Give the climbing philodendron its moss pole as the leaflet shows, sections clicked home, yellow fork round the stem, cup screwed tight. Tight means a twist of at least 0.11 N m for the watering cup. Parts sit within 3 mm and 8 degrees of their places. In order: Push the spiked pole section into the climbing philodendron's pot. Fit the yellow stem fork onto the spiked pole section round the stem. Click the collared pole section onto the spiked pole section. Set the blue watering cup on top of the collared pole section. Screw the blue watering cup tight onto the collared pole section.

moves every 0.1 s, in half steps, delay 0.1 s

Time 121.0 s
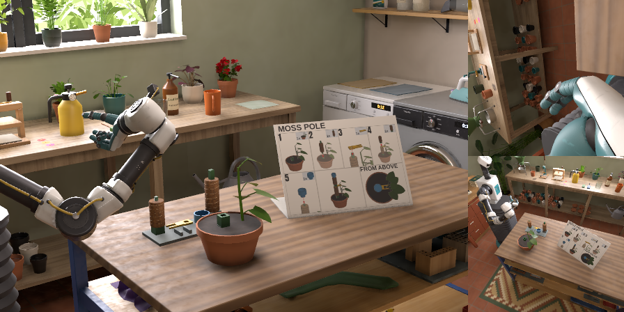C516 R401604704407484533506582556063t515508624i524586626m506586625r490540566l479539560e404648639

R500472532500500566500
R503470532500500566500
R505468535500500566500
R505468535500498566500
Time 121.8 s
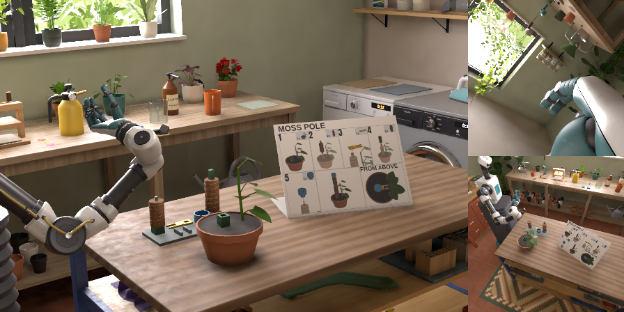C516 R405585717466412532429547553063t515508624i524586626m506586625r490540566l479539560e390665654

R515466531497492566500
R516468530496490564500
R518472529498490563500
R519474528498490563500
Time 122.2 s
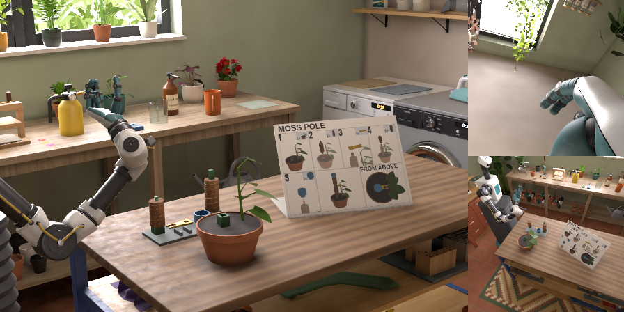C516 R410578723508406533412509547063t515508624i524586626m506586625r490540566l479539560e381671662

R521476527497488566500
R523478523500488566500
R524482520501490565500
R524488517502490562500
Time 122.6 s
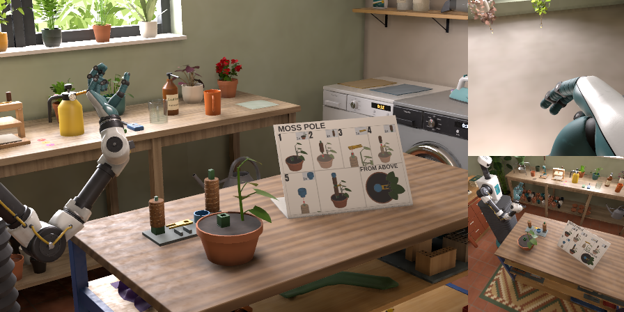C516 R416573727549420536415465539063t515508624i524586626m506586625r490540566l479539560e371675671

R525492514503490557500
R521496510505492545500
R515500507505496531500
hold
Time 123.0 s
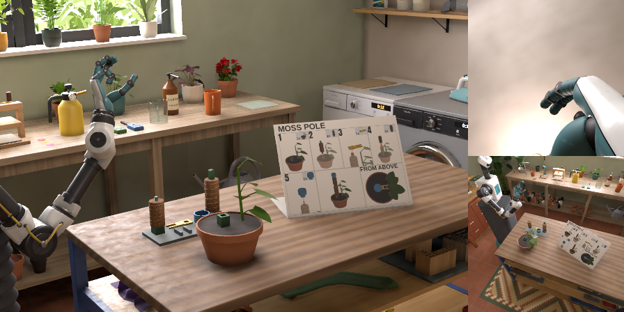C516 R421572729569438537428439533063t515508624i524586626m506586625r490540566l479539560e365675677

R503502505501500504500
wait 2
R501504504
hold
R503506508
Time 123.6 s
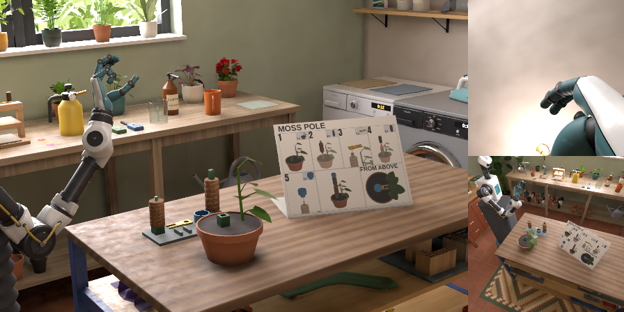C516 R421572729572441537431436532063t515508624i524586626m506586625r490540566l479539560e364675678

R502508510
hold
hold
hold
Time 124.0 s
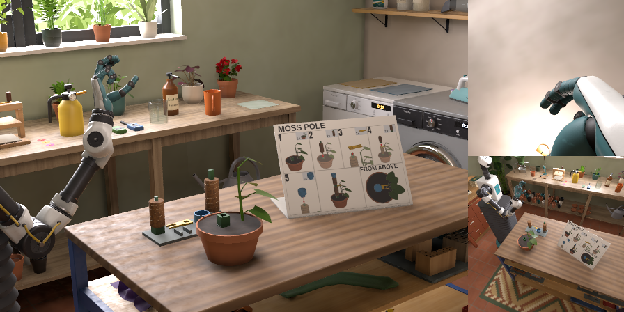C516 R421572730572441537430436532063t515508624i524586626m506586625r490540566l479539560e363675679

hold
R506506505500500503500
R516508509500498510500
R530514511501494519500
R542520515501492526500
R554528518502490535500
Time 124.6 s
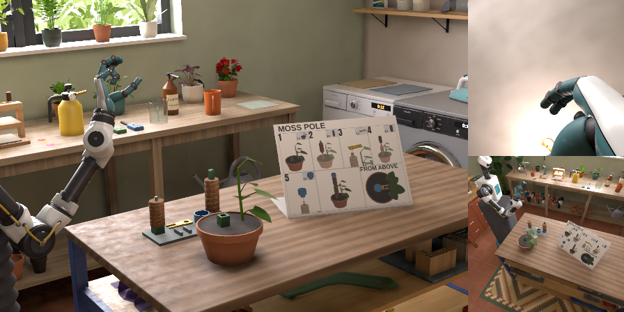C516 R425574730575446538435431530063t515508624i524586626m506586625r490540566l479539560e363675679

R564536521507488544500
R572546523509488552500
R579558523510488559500
R585570524513488564500
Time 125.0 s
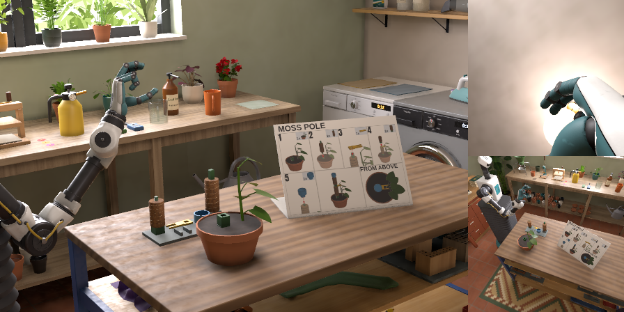C516 R440582734586473544461410521063t515508624i524586626m506586625r490540566l479539560e365674682

R588580524518488571500e504498499
R582588523523492574500
R577594519526496575500
R570600517528500575500
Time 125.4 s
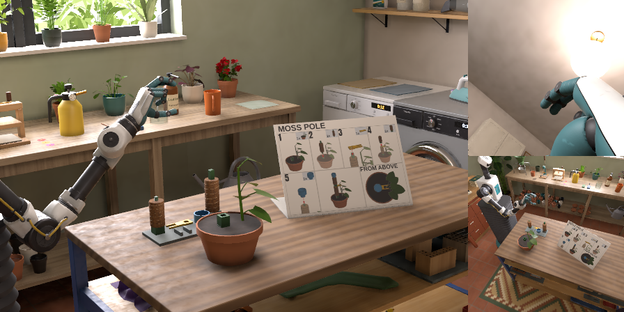C516 R454596737587507549504400507063t515508624i524586626m506586625r490540566l479539560e367672683

R560604516531504576500
R551606513533510575500
R540604509532514570500
R531604505531516569500
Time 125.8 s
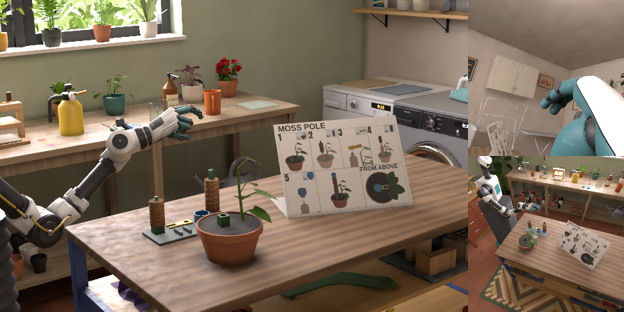C516 R468621739573542554560422481063t515508624i524586626m506586625r490540566l479539560e368670686

R521598502527520564500
R512590499526524558500
R505582497522526553500
R499576496519526548500
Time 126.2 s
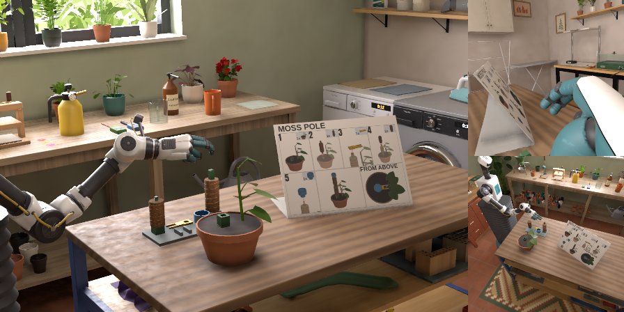C516 R471640739559558556581457460063t515508624i524586626m506586625r490540566l479539560e368668688

R497564495516524540500
R495556496514524534500
R495546496509520528500
R493536497505516521500
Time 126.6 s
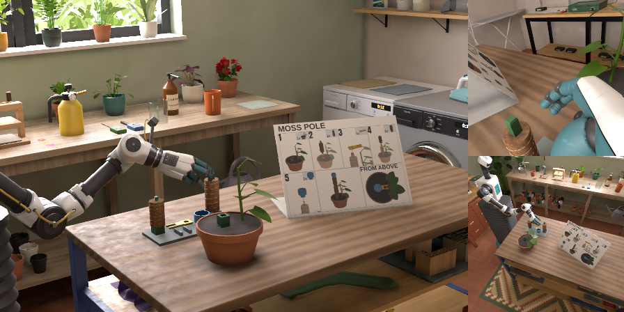C516 R470655737549568555579492439063t515508624i524586626m506586625r490540566l479539560e369666691

R496524498503512515500
R498514501
hold
R501504504500500500500
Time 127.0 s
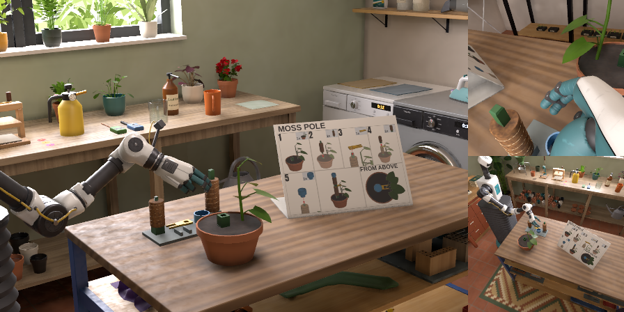C516 R469659736547571553575500434063t515508624i524586626m506586625r490540566l479539560e369665691

hold
hold
R515516514
R526528526498498501500
R531536534
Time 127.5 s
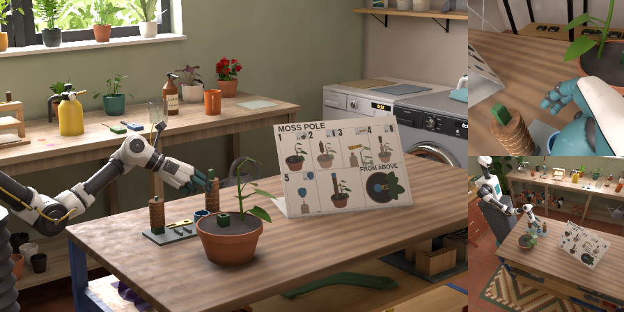C516 R471662738546571553575500434063t515508624i524586626m506586625r490540566l479539560e371664692

R530538535500498500500
R527538532
R521532527t500504500i500496500m500495500
R516526523
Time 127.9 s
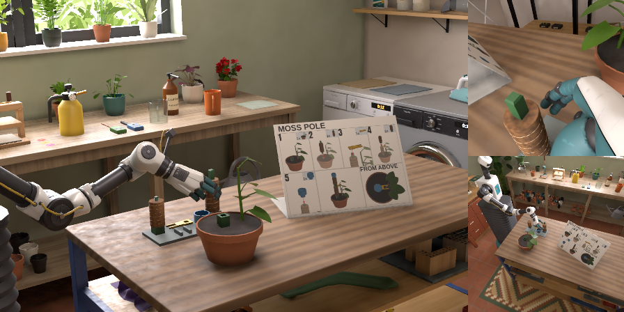C516 R477669744546571554576500435062t515508625i524585626m506585625r490540566l479539560e374661693

R513522518t500504500i500496500
R509514513t500506500m500498500
Rt500500499i500500499
Rt499500500i500499500
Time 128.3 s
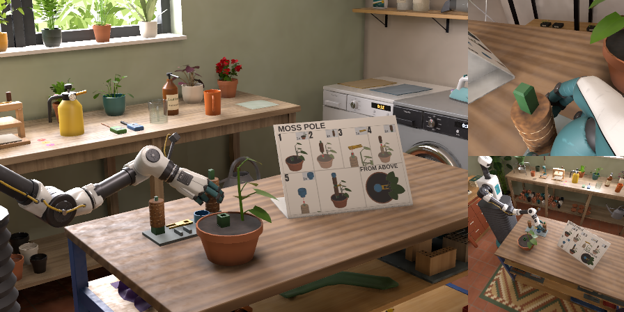C516 R478671746546571554576500435053t515513624i524582625m506581625r490540566l479539560e375660694

Rt500504500i500495500m500495500
hold
Ri500495500m500495500
Rt500504500i500495500m500495500
Rt500504500i500495500m500495500
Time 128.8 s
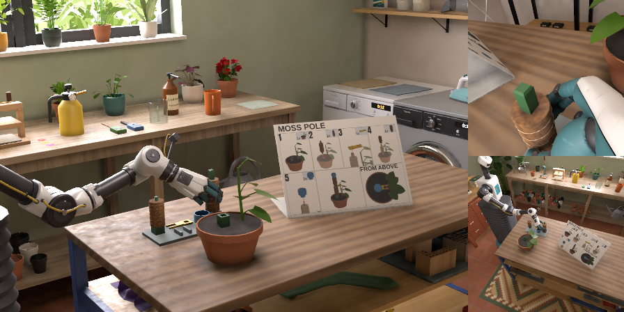C516 R478671746546571554576500435044t515517624i524576625m506576625r490540566l479539560e375660694

Rt500504500i500495500m500495500
Ri500498499m500498499
Rt501514498i499494499m500494498r500500498l500500498
Rt502524494i499490497m500490496r500500497
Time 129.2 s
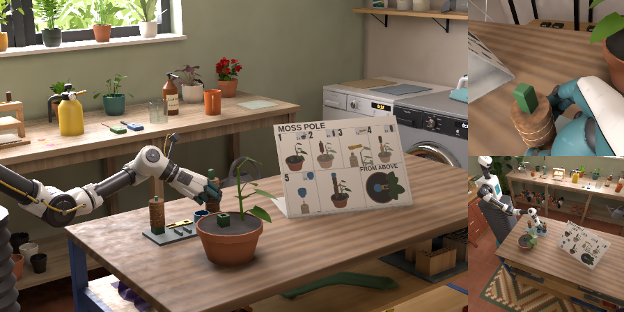C516 R478671746546571554576500435040t515518625i524573626m506573626r490540566l479539560e375660694

Rt502526493i499488497m500489496l501500497
Rt502526493i499486497m500487496r500500497
Rr500500497l501501497
hold
